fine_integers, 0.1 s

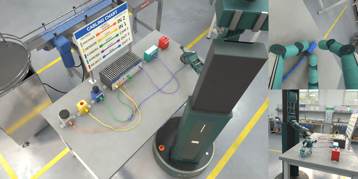R 439 40 21, 64 -48 -60, -28 -87 40, 24, tips 0 -19 152, 18 10 152, -18 10 152. Base. Camera -817 329 1311, 57 8 -82, 13 -99 0
43934,4017,2056,24316,-1494,10248,2400,0,-1939,15189,1799,1039,15247,-1795,1036,15180,0,0,0

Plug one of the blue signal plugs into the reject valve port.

43897,3989,1908,24315,-1489,10248,1743,0,-1552,15292,1402,790,15245,-1597,924,15249,-10,0,6
